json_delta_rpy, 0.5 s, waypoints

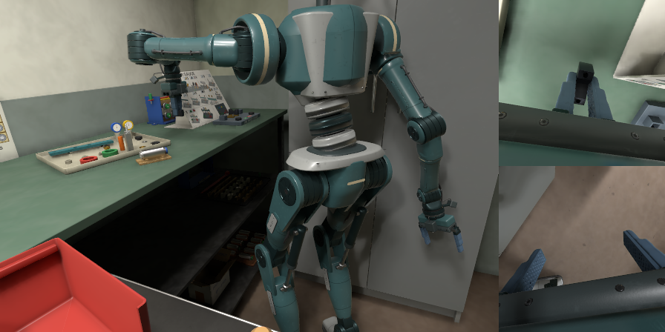R -156 -444 494, -28 -21 -94, -96 -5 29, 110. L 511 357 996, 0 0 -100, 67 -75 0, 17. Base. Camera -726 567 1181, 87 -36 -34, -40 -91 -5

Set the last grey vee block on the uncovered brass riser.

{"right": {"position": {"x": 0.4, "y": -0.3, "z": -0.2}, "rotation": {"roll": 0.0, "pitch": 0.0, "yaw": 0.1}}, "left": {"position": {"x": 68.1, "y": -180.9, "z": 6.6}, "rotation": {"roll": -0.1, "pitch": -0.5, "yaw": 0.5}, "grip": 0.08}, "base": {"forward": -0.1, "left": 0.0, "turn_left": 0.0}}
